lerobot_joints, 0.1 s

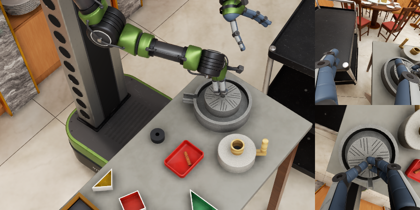R joints -18 17 68 41 -85 75, 545 12 126, 14 7 -99, 44 -90 0, 1, tips 0 -9 145, 12 7 146, -12 11 146. L joints 17 -14 100 67 -66 29, 540 217 210, 85 -7 -52, -6 -100 3, 126, tips 0 75 145, 12 -74 147, -12 -74 147. Torso joints 816. Base. Camera 1087 -926 1624, -38 42 -83, 80 60 -6
{"right_j1.pos": -18.4, "right_j2.pos": 17.5, "right_j3.pos": 68.1, "right_j4.pos": 41.0, "right_j5.pos": -84.6, "right_j6.pos": 75.2, "right_grip.pos": 1, "right_thumb_x.pos": 0.0, "right_thumb_y.pos": -8.8, "right_thumb_z.pos": 144.8, "right_index_x.pos": 11.5, "right_index_y.pos": 7.2, "right_index_z.pos": 146.2, "right_middle_x.pos": -11.5, "right_middle_y.pos": 10.7, "right_middle_z.pos": 146.2, "left_j1.pos": 16.8, "left_j2.pos": -14.0, "left_j3.pos": 100.2, "left_j4.pos": 67.2, "left_j5.pos": -66.0, "left_j6.pos": 28.8, "left_grip.pos": 100, "left_thumb_x.pos": 0.0, "left_thumb_y.pos": 75.2, "left_thumb_z.pos": 145.4, "left_index_x.pos": 11.5, "left_index_y.pos": -74.1, "left_index_z.pos": 146.5, "left_middle_x.pos": -11.5, "left_middle_y.pos": -74.1, "left_middle_z.pos": 146.5, "t1.pos": 816.3, "forward.pos": 0.0, "left.pos": 0.0, "turn_left.pos": 0.0}

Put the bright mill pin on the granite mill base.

{"right_j1.pos": -18.5, "right_j2.pos": 17.7, "right_j3.pos": 67.5, "right_j4.pos": 41.0, "right_j5.pos": -84.3, "right_j6.pos": 75.1, "right_grip.pos": 6, "right_thumb_x.pos": 0.0, "right_thumb_y.pos": -14.8, "right_thumb_z.pos": 144.8, "right_index_x.pos": 11.5, "right_index_y.pos": 13.2, "right_index_z.pos": 146.2, "right_middle_x.pos": -11.5, "right_middle_y.pos": 14.7, "right_middle_z.pos": 146.2, "left_j1.pos": 16.8, "left_j2.pos": -13.9, "left_j3.pos": 100.2, "left_j4.pos": 67.2, "left_j5.pos": -66.0, "left_j6.pos": 28.8, "left_grip.pos": 100, "left_thumb_x.pos": 0.0, "left_thumb_y.pos": 75.2, "left_thumb_z.pos": 145.4, "left_index_x.pos": 11.5, "left_index_y.pos": -74.1, "left_index_z.pos": 146.5, "left_middle_x.pos": -11.5, "left_middle_y.pos": -74.1, "left_middle_z.pos": 146.5, "t1.pos": 816.2, "forward.pos": -0.1, "left.pos": 0.0, "turn_left.pos": 0.0}
